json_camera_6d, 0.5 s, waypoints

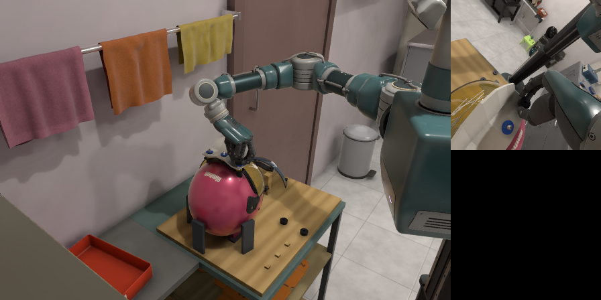R 40 24 1077, 0 87 50, 92 20 -35, 20, tips 14 31 124, 24 64 125, 6 67 125, -10 43 56, -22 42 51. Base. Camera 1639, 0 -87 -50
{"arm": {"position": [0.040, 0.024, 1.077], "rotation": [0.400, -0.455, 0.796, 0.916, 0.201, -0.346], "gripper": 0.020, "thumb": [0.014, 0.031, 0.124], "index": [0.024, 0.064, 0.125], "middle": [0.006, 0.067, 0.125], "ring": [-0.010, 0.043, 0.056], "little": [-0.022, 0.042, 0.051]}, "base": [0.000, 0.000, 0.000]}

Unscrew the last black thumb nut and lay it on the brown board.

{"arm": {"position": [0.040, 0.021, 1.075], "rotation": [0.448, -0.440, 0.778, 0.894, 0.229, -0.385], "gripper": 0.024, "thumb": [0.014, 0.028, 0.124], "index": [0.024, 0.067, 0.125], "middle": [0.006, 0.068, 0.125], "ring": [-0.010, 0.044, 0.055], "little": [-0.021, 0.042, 0.051]}, "base": [0.000, 0.000, 0.000]}
